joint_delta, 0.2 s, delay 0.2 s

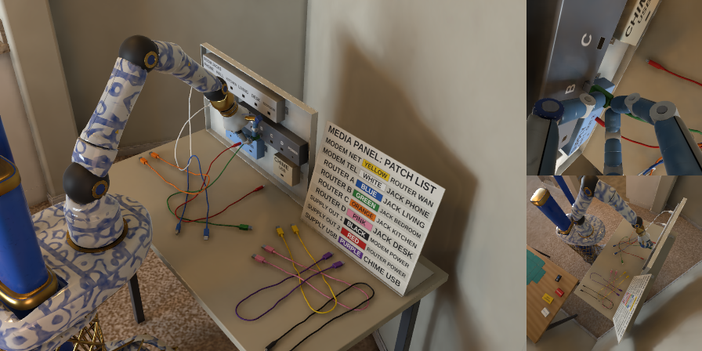R joints -2 34 -2 100 -17 18 -146, 653 -26 969, 47 -11 -88, -83 30 -48, 7, tips 0 -20 145, 7 1 142, -7 2 142. Torso joints 571. Base. Camera -569 -1078 2030, 62 50 -60, 63 -78 0

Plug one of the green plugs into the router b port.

R512513511470502515491493t500501502i489498494m511498494 B500500500
